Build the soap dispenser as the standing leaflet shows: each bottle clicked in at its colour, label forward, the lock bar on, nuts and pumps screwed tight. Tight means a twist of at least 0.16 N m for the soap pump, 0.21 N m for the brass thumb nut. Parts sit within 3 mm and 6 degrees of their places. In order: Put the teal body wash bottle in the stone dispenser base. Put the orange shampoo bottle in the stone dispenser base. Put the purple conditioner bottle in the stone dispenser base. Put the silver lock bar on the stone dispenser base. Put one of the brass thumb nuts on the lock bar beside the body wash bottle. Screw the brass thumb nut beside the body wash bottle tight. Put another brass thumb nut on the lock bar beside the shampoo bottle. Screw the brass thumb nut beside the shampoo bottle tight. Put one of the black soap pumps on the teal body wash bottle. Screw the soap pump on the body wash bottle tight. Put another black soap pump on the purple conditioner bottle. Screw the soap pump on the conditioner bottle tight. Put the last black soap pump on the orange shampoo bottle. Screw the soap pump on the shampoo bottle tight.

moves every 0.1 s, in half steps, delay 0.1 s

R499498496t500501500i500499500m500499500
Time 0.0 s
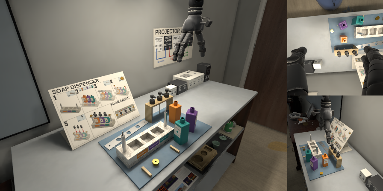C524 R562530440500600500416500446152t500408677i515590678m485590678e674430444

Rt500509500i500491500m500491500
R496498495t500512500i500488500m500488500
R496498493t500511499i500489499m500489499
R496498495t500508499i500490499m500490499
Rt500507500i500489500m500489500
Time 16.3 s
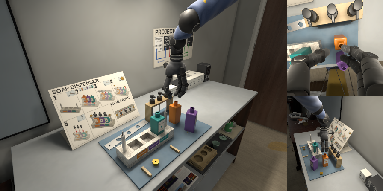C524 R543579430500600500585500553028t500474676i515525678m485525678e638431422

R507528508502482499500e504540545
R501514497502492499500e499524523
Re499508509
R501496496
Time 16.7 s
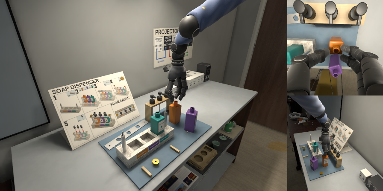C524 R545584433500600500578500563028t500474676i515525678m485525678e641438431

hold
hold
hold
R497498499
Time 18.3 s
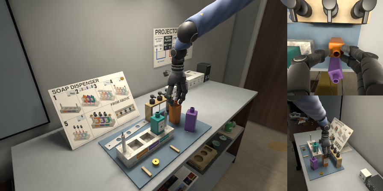C524 R545590433500600500578500563028t500474676i515525678m485525678e642448441

hold
Rt500503500i500496500m500497500
Rt500504500m500496500
Ri500495500
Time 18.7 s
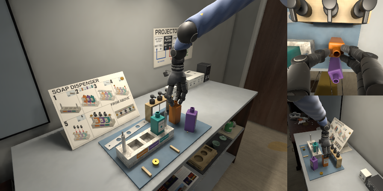C524 R545590433500600500578500563026t500475676i515523678m485524678e642449441

Rt500504500i500495500m500496500
Rt500504500i500495500m500496500
Ri500495500m500496500
Rt500504500i500495500m500496500
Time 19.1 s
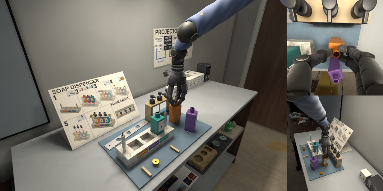C524 R545590433500600500578500563015t500480676i515518678m485519678e642449441

Rt500504500i500495500m500496500
Rt500499500i500501500m500496500
Rt500503499i500497499m500498500
Rt500511495i500491496m500493497
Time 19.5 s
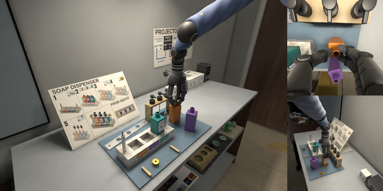C524 R545590433500600500578500563013t500481677i515516678m485516678e642449441

Rt500516494i500488495m500491496
Rt500514494m500490496
Ri500489496m500490496
hold
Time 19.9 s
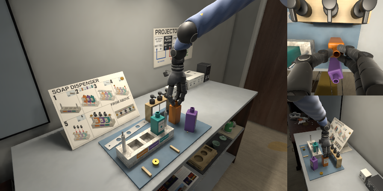C524 R545590433500600500578500563009t500484676i515514678m485516678e642449441

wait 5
R499478496500502500500
R499456496500506500500
R501432496500512500500
R501414496502520499500
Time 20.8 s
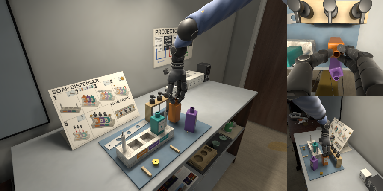C524 R545586433500600500579500561009t500484676i515514678m485516678e643447440

R493394492502530499500t500514495i500488496m500489496
R486386483499538498500t500516493i500487495m500487495e514458464
R474392471499540498500t500518492i500485494m500485494
R461408456499540498500t500519491
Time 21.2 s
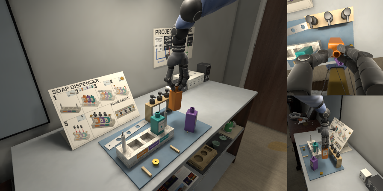C524 R544564431500600500590500543009t500484676i515514678m485516678e649438434

R445428438499542498500
R432448425501544497500
R421468416501548497500e419500463
R417484409499550498500e411510465
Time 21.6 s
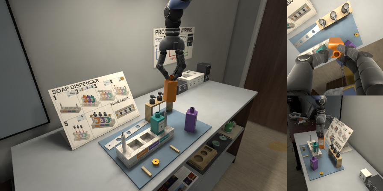C524 R533548419501600501599499512008t500484675i515514678m485516678e641433426

R416494407499550498500
R418498406499550498500
R418504406500550500500
R418512408500548500500
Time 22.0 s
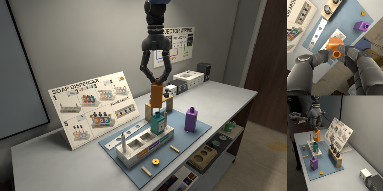C524 R514546400503600500596497474008t500484675i515514678m485516678e621436418

R425530415498544501500e413542469
R434548424498540501500
R448566441500536500500t500518492m500484493
R461576458500532500500
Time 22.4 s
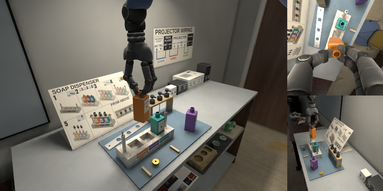C524 R498553382503600499582496443008t500484675i515514678m485516678e601445411

R479576473501526502500
R489566487499520503500
R498552494499514503500
R501538497501508502500
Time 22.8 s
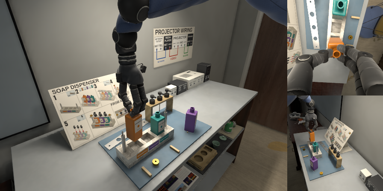C524 R491569376503600498568496427008t500484675i515514678m485516677e591457413

R503518497
hold
hold
R500498500
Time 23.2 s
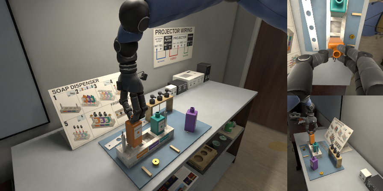C524 R491575375502600498566497425008t500484675i515514678m485516677e590461415

R500498500
hold
hold
R502498499
hold
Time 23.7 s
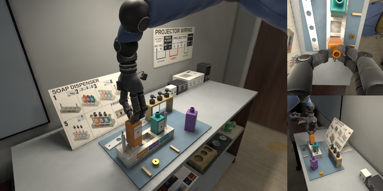C524 R491575376502600498566497425008t500484675i515514678m485516677e590461415

hold
hold
R502502499499508498500
R504510501499514496500
R502518499499510498500
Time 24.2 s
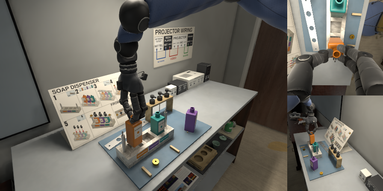C524 R492575376503600498564496423008t500484675i515514678m485516677e590461415

R501524497
R501526497e492514502
R501524497
R501520497
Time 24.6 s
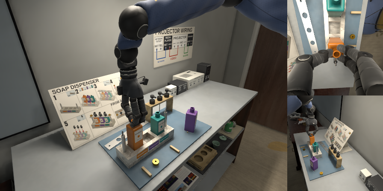C524 R492580376504600497561495421008t500484675i515514678m485516677e589465417

R499518498
R499518498
R501516497
R501514497
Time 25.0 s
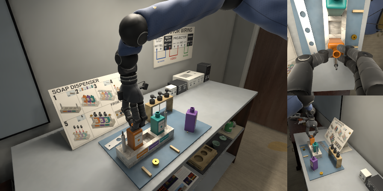C524 R492585376504600497561495421008t500484675i515514678m485516677e587467418

R502518499
R502522499t500518492i500485493m500485494
R501524497
hold
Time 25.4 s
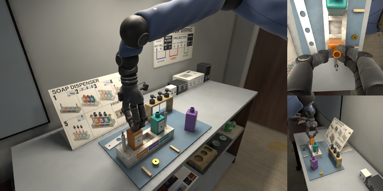C524 R492586376503600497561496421008t500485675i515514677m485516677e587468418

hold
R503514497
R503506497
R501498497
R501492497
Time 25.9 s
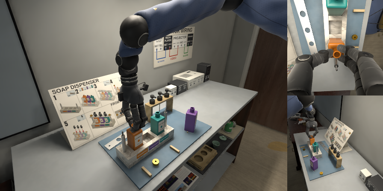C524 R492586376503600497561496421008t500485675i515514677m485516677e587468418

R501492497
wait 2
Rt500509496i500492497m500492497
Rt500501500i500499500m500500501
Rt500499500i500501500m500502500
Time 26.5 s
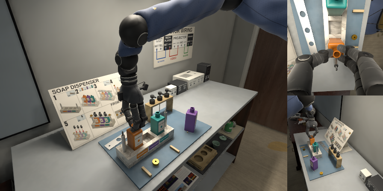C524 R492585376504600497561496421009t500484675i515514677m485517678e587468418

Rt500498500i500503500m500503500
Rt500497499i500503499m500503499
Rt500493500i500507500m500506500
Ri500508500m500506500
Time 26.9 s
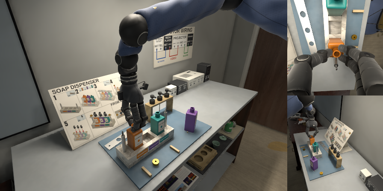C524 R492585376503600497561496421015t500481675i515518677m485520678e588467418

R501498497t500495501i500506500m500504500
Rt500497501i500503500
hold
R502490499
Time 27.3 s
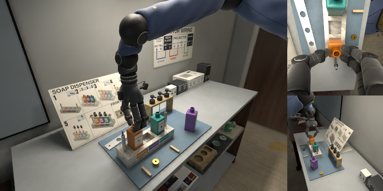C524 R492585376504600497561496421027t500475676i515524678m485525678e588467418

R502474499
R514464506500498500500
R535464516500494500500
R560470531500492500500e553472534
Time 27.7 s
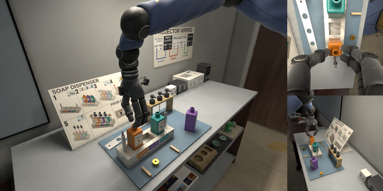C524 R494579377503600497562496421028t500474677i515524678m485525678e590465418

R583478545502488499500e572470548
R599486555503484501500e586476559
R606494557500482500500e596482564
R609496560500482500500e599484561
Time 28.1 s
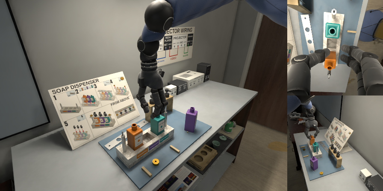C524 R513576388502600499569498428028t500474677i515524678m485525678e605458428

R609496560500480500500e602486558
R611498557502480499500e605490553
R609500558502480499500e605492546
R604502555502482499500e604496543
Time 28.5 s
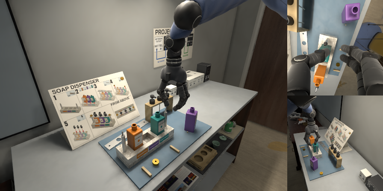C524 R537576401501600500579499439028t500474677i515524678m485525678e629455440

R596506551500484500500e596502539
R583514545499488498500e582508533
R568520535501490497500
R547526523502492499500
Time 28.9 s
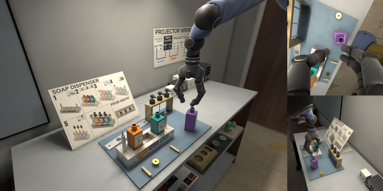C524 R557578412500600500586500448028t500474677i515524678m485525678e651454449

R525530513
R510522505
R502510499
hold
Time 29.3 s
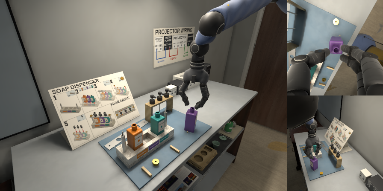C524 R563584415500600500587500451028t500474677i515524678m485525678e657458452

hold
hold
R499498498500498500500
hold
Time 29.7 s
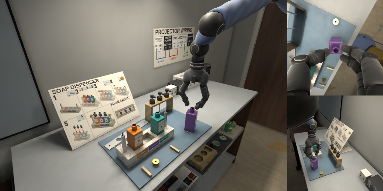C524 R563584415500600500587500451028t500474677i515524678m485525678e657458452

R499506496
R499516496
R497520497
R497520499
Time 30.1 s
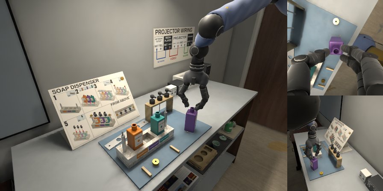C524 R562586415500600500587500451028t500474677i515524678m485525678e656459453

R499516498
R501510496
R501504496
R499502496e497500499
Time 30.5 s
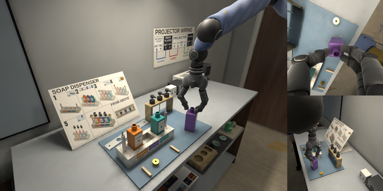C524 R562590415500600500587500451028t500474677i515524678m485525678e655462454

hold
hold
hold
Rt500505500i500496500m500496500
hold
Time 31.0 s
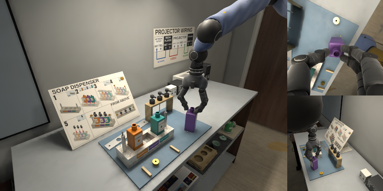C524 R562590415500600500587500451028t500474677i515524678m485525678e654461454

Rt500505500m500496500
Rt500505500i500496500m500496500
Rt500505500i500496500m500496500
Rt500505500i500496500m500496500
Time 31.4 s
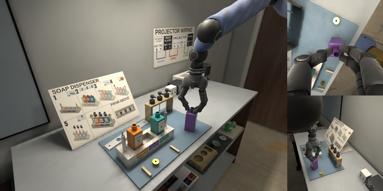C524 R562590415500600500587500451018t500480677i515520678m485520678e654461454

Rt500505500i500496500m500496500
Rt500501499i500501500m500501500
Rt500508496i500495498m500495498
Rt500515493i500489496m500489496
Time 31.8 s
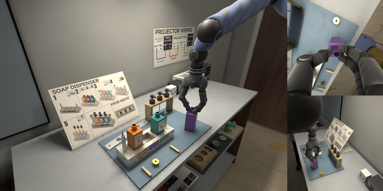C524 R562590415500600500587500451013t500483677i515518678m485519678e654461454

Rt500520490i500484493m500483493
Rt500519491m500484494
Ri500485494
hold
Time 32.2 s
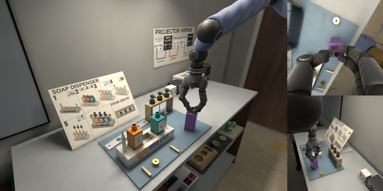C524 R562590415500600500587500451008t500486675i515516677m485517677e654461454

hold
hold
hold
R499496496
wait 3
R499478496
R499454496500502500500
R501428496500504500500
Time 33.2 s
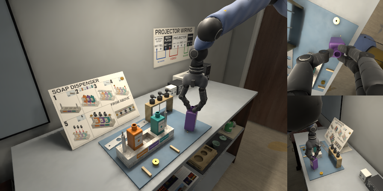C524 R562587415500600500587500451008t500486675i515516677m485517677e655460453

R501410497499508498500e528454474
R499390498499510498500e529444466
R494380495499512498500e528444464
R487388492499514498500e514452464
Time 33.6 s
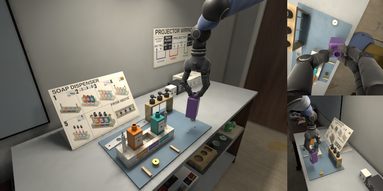C524 R562566414500600500584500446008t500486675i515516677m485517677e661450448

R474404485499514498500e493458464
R452430473499512496500e462462460
R427452460499512498500e438454442
R405476451499514498500e412466440
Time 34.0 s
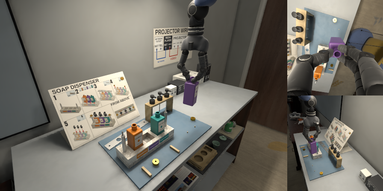C524 R555548411502600499578498438008t500486675i515516677m485517677e660440439

R392490444499514498500e393490454
R385498442500514500500e387508462
R388500443500514500500e391514461
R389502443500514500500e394518456
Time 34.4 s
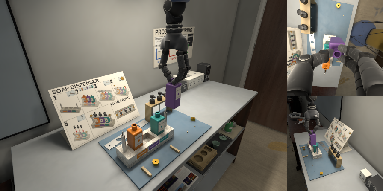C524 R531546400503600498571497430008t500486675i515516677m485517677e637435427

R394504443501512502500e400520456
R411520451e414526467
R429540462499502503500e427536481
R455566477
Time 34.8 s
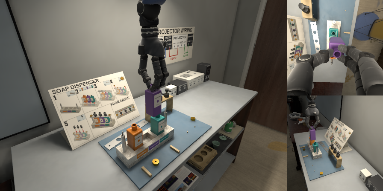C524 R509549389504600498566496425008t500486675i515516677m485517677e615439417

R475584489
R492586496501500502500
R499574496
R501556497t500517492m500484493
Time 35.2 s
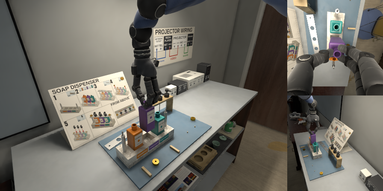C524 R504567387504600498566496425008t500486675i515516677m485517677e605449419

R501540497e491522511
R501520497e495510506
hold
hold
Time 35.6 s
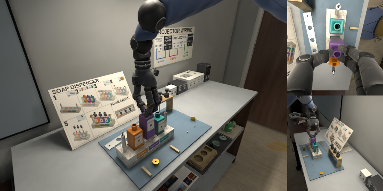C524 R504575387503600498566496425008t500486675i515516677m485516677e602454421

hold
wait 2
R500504500501500502500
R501510502503502501500
R501520502503502501500
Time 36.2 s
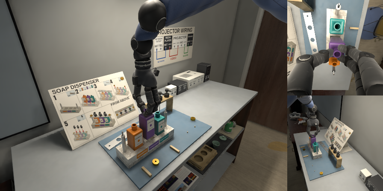C524 R504575387502600498566497425008t500486675i515516677m485516677e603454422

R499526498
R499528498
R501526497
R501522497
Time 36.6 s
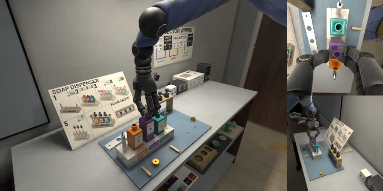C524 R504581387502600499565498424008t500486675i515516677m485516677e601457424

R499518498
R499516496
R501516496
R501514497
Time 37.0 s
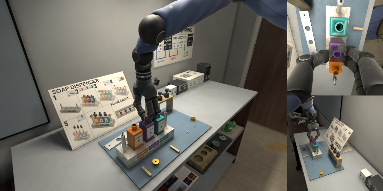C524 R504585387502600499565498424008t500486675i515516677m485516677e600460425

R501520497
R501524497t500519492m500486495
R501524497
R501524497
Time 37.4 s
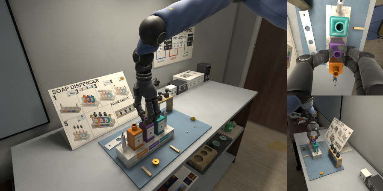C524 R504586387501600499565499424008t500486675i515516677m485517677e600461425

hold
R501516497
R501508496
R501500496
R501494496
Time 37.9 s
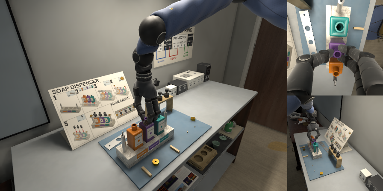C524 R504586387501600499565498424008t500486675i515517677m485517677e600461425

R501492496
hold
R501494497
hold
R501498497
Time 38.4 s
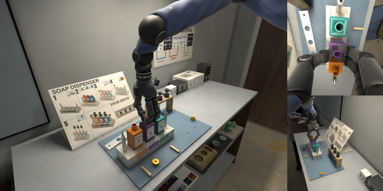C524 R504585387502600499565498424008t500486676i515517677m485517677e600461425

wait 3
Rt500516492i500487495m500487495
Rt500507497i500495498m500494498
Rt500499500i500501500m500501500
Rt500498500i500502500m500502500
Rt500497500i500503500m500503500
Rt500497500i500504500m500504500
Rt500491500i500507500m500507500
Rm500507500
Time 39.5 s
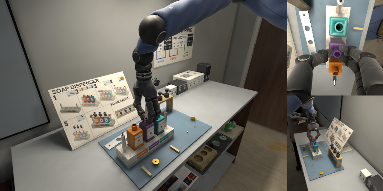C524 R504585387502600499565498424016t500482676i515520677m485520678e600461425

Ri500502500m500502500
hold
hold
R499490496
